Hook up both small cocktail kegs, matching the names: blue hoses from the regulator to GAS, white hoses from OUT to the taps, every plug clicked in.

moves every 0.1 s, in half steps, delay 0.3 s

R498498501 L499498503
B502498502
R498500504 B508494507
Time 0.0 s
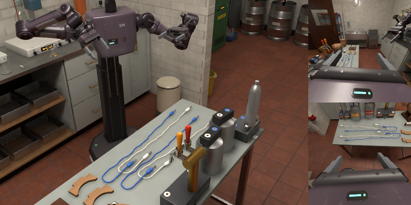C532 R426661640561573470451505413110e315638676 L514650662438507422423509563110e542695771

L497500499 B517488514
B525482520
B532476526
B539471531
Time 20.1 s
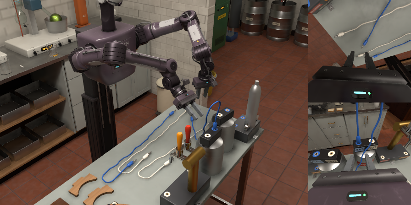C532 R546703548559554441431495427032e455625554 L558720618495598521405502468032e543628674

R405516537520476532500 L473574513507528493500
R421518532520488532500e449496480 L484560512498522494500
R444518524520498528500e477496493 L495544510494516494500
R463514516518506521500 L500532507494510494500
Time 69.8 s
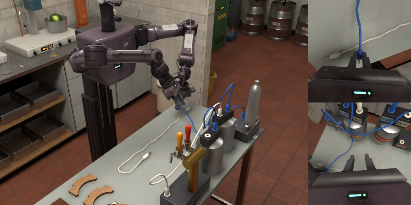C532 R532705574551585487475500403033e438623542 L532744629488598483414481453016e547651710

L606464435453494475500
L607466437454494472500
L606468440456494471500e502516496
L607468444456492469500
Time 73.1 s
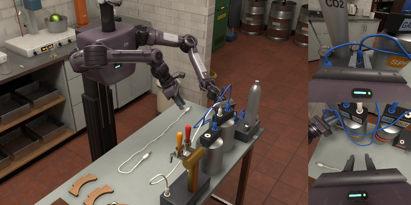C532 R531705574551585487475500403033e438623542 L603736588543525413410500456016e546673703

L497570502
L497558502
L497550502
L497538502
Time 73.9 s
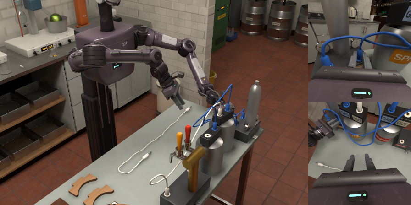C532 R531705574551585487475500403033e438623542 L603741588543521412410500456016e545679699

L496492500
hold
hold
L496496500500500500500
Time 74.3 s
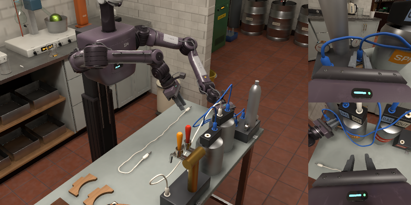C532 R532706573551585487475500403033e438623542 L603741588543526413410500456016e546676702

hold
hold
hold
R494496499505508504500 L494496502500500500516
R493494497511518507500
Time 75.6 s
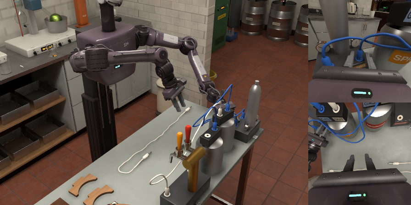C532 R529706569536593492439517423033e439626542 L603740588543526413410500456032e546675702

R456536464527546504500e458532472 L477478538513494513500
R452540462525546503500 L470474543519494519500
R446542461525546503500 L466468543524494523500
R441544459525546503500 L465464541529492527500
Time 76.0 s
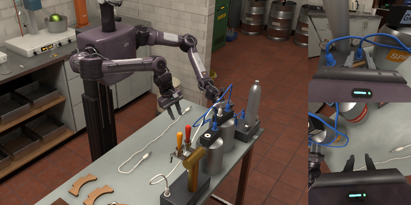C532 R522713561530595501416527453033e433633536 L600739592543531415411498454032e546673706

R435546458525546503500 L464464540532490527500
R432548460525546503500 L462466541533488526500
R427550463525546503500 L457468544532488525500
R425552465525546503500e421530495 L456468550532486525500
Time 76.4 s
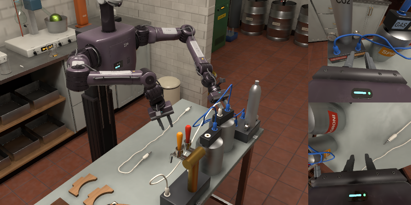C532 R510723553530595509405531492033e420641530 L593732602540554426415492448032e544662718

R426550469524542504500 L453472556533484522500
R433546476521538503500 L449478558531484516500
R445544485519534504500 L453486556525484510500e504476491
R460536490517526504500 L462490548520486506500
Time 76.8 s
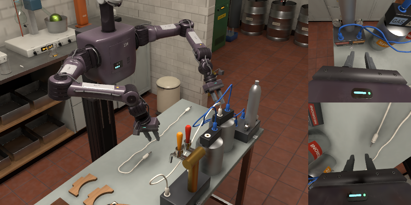C532 R494735545533593517409526532033e401649528 L584725612535577446423491437032e543654722

R478528495513518501500 L473496536514490503500
R488522500507514500500 L482500523508494502500
R495514503503508501500 L491500513
R499504503
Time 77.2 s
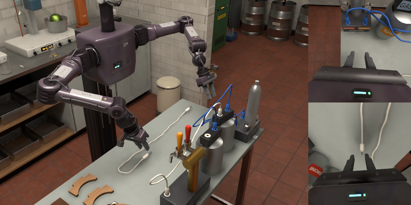C532 R483744541535591522419518555033e389654529 L575722624535587464430498428032e543649722

hold
hold
hold
hold
hold
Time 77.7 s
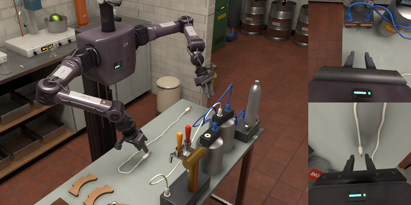C532 R482747541536591522422516560033e387656529 L573722626535588467432500427032e543649722

R499498503 L499500503
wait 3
R502510503 L498498501
R504524507502498499500
R504534507
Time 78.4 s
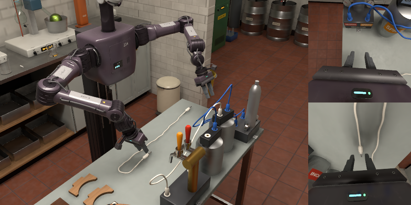C532 R482747541536591522421516560033e388656529 L574722626535588467432500427032e543649722

R506536506500498500500
R504532507
R503524505500500500468
R502514503
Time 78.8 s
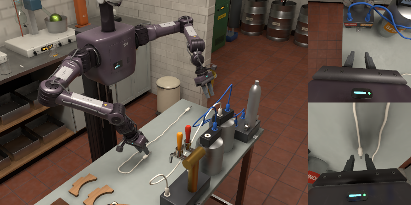C532 R483751542536590523421516559033e390657529 L574722626535588467432500427032e543649722

R499506503
R498502501
hold
hold
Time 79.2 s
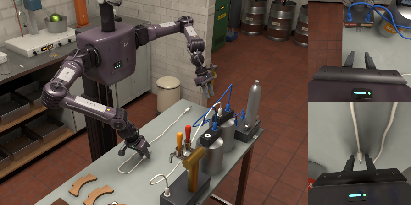C532 R485757543535590524420516559033e393659528 L574722626535588467432500427032e543649722

hold
hold
hold
R499486498493494500500
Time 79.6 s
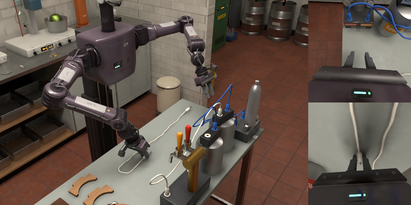C532 R485758543535591524420516559016e393659528 L574722626535588467432500427032e543649722

R500472496484490501500
R502466489477486501500
R505464482469482500500
R512464474464478499500
R520466464460476500500e531476497
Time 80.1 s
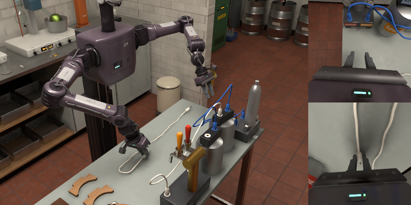C532 R485754542534592518418520553016e393658528 L574722626535588467432500427032e543649722

R528470458456476497500
R536470456453476497500
R543470456453478497500
R549470454453480497500
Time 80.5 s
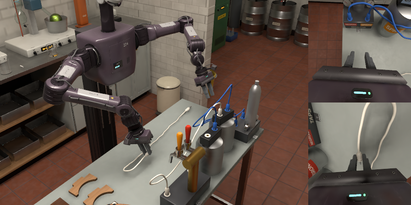C532 R489746535533594497410532530016e396654528 L574722626535588467432500427032e543649722

R555470453453480497500
R564468452453482497500e562488504
R571466455451484498500e578482507
R574466460451486501500
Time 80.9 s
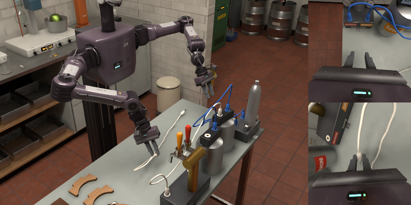C532 R499740525538588469408540501016e404651527 L574722626535588467432500427032e543649722

R576466463451488505500
R574470467450488508500
R570476472452490509500
R562482475455490512500
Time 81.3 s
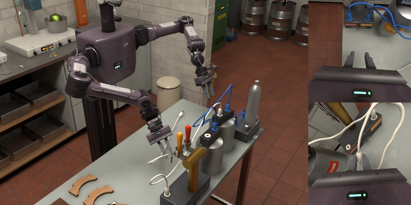C532 R515733514542572444409534475016e419648529 L574722626535588467432500427032e543649722

R548490479461492510500
R533500484469494510500
R519506488477496508500
R510506489483496506500
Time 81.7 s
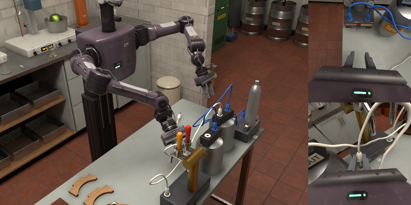C532 R531728507542552426410514459016e438648535 L574722626535588467432500427032e543649722

R503506493490498504500
R498504497494498502500
R497502499
hold
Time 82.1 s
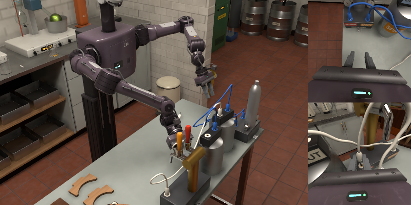C532 R536730505542541419411501455016e447651541 L574722626535588467432500427032e543649722

R497498499
hold
hold
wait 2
R494498499
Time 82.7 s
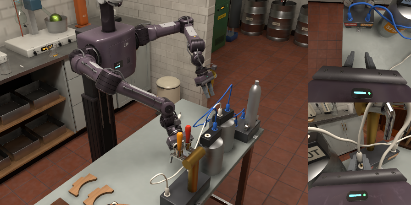C532 R536730504542540419411500454016e448651541 L574722626535588467432500427032e543649722

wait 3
R496506500
R494512499
R494514499
R497516499
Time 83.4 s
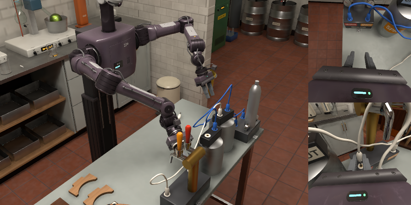C532 R535730504542540419411500454016e448651541 L574722626535588467432500427032e543649722

R497520499e504520502
R496526500e501526502
R494532499
R496542500
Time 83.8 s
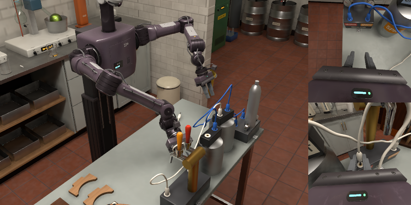C532 R535734504542540419411500454016e449653541 L574722626535588467432500427032e543649722

R496556500502500503500
R494564499
R494570499
R494568499
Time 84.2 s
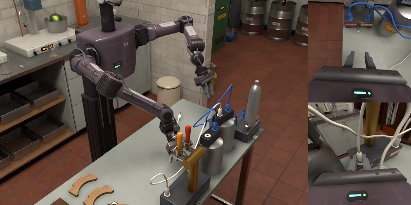C532 R535738504543538418411501454016e449657542 L573722627535588467432500427032e543649722

R494556499
R494554499
R494544499
R494530499
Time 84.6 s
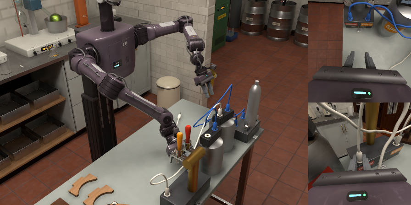C532 R535741504543534416411501455016e451661544 L573722627535588467432499427032e543649721

R494514499
R494500499
R494498499
hold
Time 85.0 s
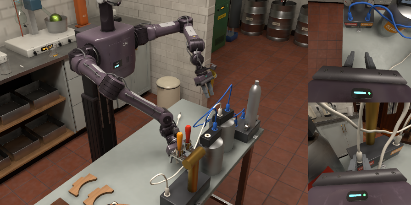C532 R535741504542534416411500455016e451661543 L573722627535588467432500427032e543649721

hold
hold
R497498499503500501517
hold
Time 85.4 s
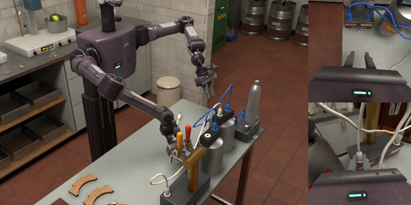C532 R535741504542539418411500454016e450659542 L574722626534588467432500427032e543649722

hold
hold
R496498500
hold
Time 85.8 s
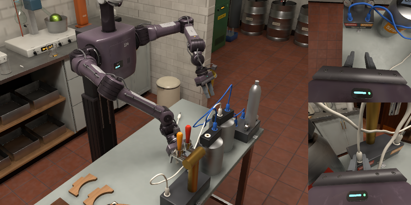C532 R535741504542539418411500454018e450659542 L574722626535588467432500427032e543649722

R495498503
R492496517506498498500
R485494533513498499500
R481492552522496498500
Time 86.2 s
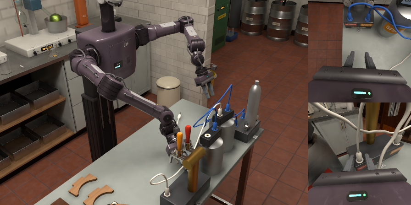C532 R535741504542540418411500454033e449658542 L574722626535588467432500427032e543649722

R480492569531496497500e475484483
R481492586539496499500
R485490600545494500500
R486492608548494500500
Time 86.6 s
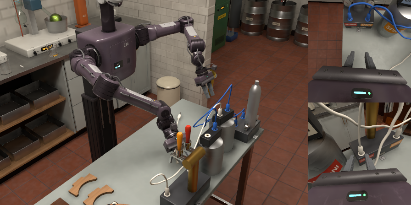C532 R532740513545550425412508453033e445656539 L574722626535588467432500427032e543649722

R488492612549494502500
R489494616549496507500e499502498
R491496620550498508500e509500506
R493498623548500508500
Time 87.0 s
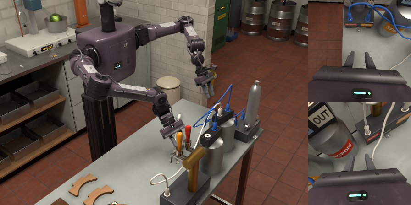C532 R530738536548571448414524455033e438654535 L574722626535588467432500427032e543649722

R493498623544502510500
R493500623544504513500
R493502620542506514500
R493504620541510512500
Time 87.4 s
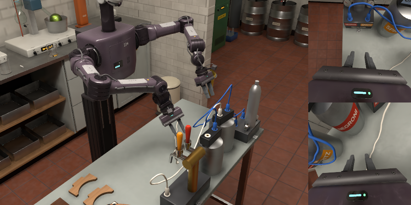C532 R528737562544587478413535465033e439655535 L574722626535588467432500427032e543649722

R495506619539514513500e540524529
R495510619538518516500
R496510616538520516500
R498514608536522515500
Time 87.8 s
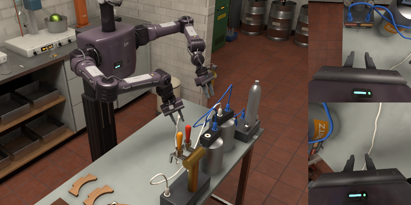C532 R528738590535594505408535482033e446660540 L574722626535588467432500427032e543649722

R498518598532524513500
R498520579528522511500
R500520559523518509500
R501518539513512506500
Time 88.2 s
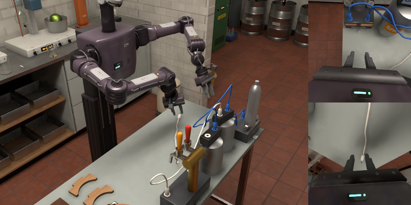C532 R528741615526593526403525506033e454667547 L574722626535588467432499427032e543650722

R499516524508508505500
R498510511
R498504504
R497500499502500499500
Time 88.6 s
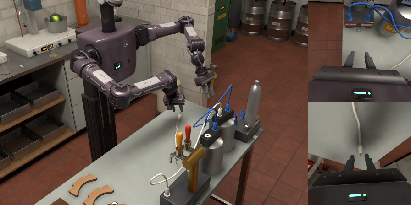C532 R529745627524590536404517521033e457675552 L574722626535588467432500427032e543650722

hold
R497498499
hold
R498500501
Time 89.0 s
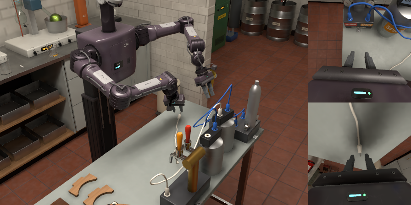C532 R529747628524590537404516523033e457677553 L574722626535588467432500427032e543650722

R500510500
R501522502
R502532503
R502536503498502501500
R502532503
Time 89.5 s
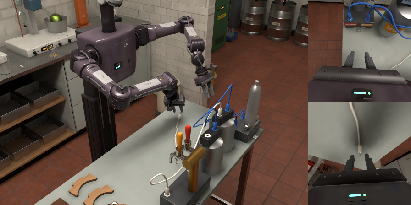C532 R529748628524590537404516523033e457677553 L574722626535588467432500427032e543650722

R503524505500500500468
R501516502
R497506499
R497500499
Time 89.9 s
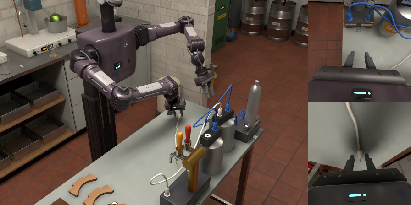C532 R530755629524590537404516524033e458680556 L574722626535588467432500427032e543650722

hold
hold
hold
hold
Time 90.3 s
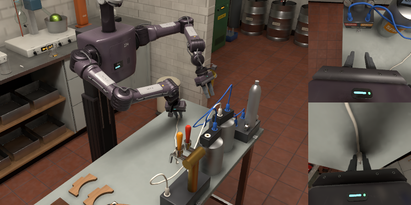C532 R531757629523590537404515523016e458681557 L574722626535588467432500427032e543650722

R498480497496496498500e507480500
R501458490490490495500
R504442476481484493500
R507432462475478490500
R516428443469474484500
R519428426463472483500
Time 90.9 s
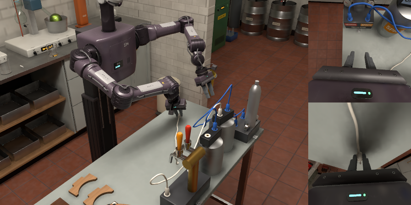C532 R531753628524591534404518519016e459677556 L574722626535588467432500427032e543649722

R524426414460472482500
R525426406459474481500
R525428401458476482500
R525426401457478480500
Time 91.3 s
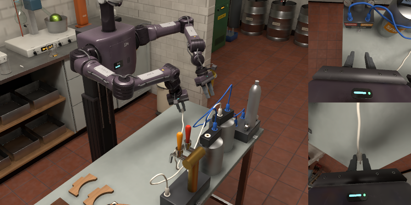C532 R535738616529594517405530495016e461663554 L574722626535588467432500427032e543649722

R523422402455480481500e480438487
R520420402455484481500e479438490
R519418403454486484500e479444492
R517416404453488485500e477450493
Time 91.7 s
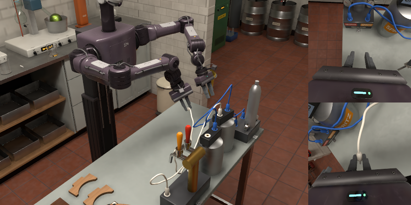C532 R541722594541591494413536466016e458649550 L574722626535588467432500427032e543649722

R516416407452488483500e475454494
R513416409450490484500
R509418414451492486500
R509422416452494488500
